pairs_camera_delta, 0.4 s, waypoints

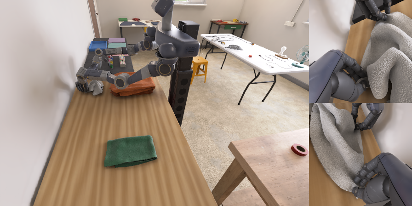R -551 -226 1360, -4 78 62, -50 52 -69, 6, tips 15 35 125, 21 56 125, 4 56 126, -13 54 122, -28 54 110. L -565 -104 1207, -5 78 63, 65 50 -57, 2, tips 16 -42 121, 21 -59 124, 4 -59 124, -12 -57 122, -28 -59 110. Base. Camera 1507, 4 -78 -62

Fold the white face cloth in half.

R: position x=+0 y=+3 z=+4 rotation rx=+0.1 ry=+0.2 rz=-0.2 grip=-6 thumb thumb_x=+0 thumb_y=+4 thumb_z=-1 index index_x=+0 index_y=-2 index_z=-1 middle middle_x=+0 middle_y=-9 middle_z=+0 ring ring_x=+0 ring_y=-8 ring_z=+0 little little_x=+0 little_y=-5 little_z=+0 | L: position x=+1 y=+4 z=+1 rotation rx=-0.4 ry=+0.2 rz=-0.3 grip=-2 thumb thumb_x=+1 thumb_y=-12 thumb_z=-5 index index_x=+0 index_y=+10 index_z=-3 middle middle_x=+1 middle_y=+3 middle_z=-1 ring ring_x=+0 ring_y=+2 ring_z=+0 little little_x=+0 little_y=+1 little_z=+0 | base forward=+0 left=+0 turn_left=+0.0
